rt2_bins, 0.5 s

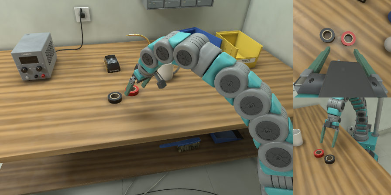R 706 -83 821, 48 -12 -87, -25 -97 0, 80. Camera 263 482 1328, 45 -65 -61, -82 -57 0

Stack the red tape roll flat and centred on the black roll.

0 145 104 128 128 127 126 0
